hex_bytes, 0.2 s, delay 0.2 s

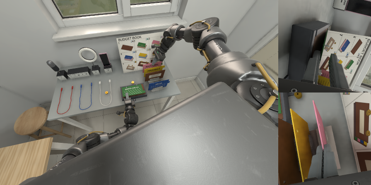R 119 595 640, -44 89 -12, -26 0 97, 1. L -95 674 369, -21 21 96, -5 -98 20, 17. Base. Camera 728, 0 86 51, 100 0 0

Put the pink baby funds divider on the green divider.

8CB7E969B809836836FFF7F57EE73D800800800D7B800800800
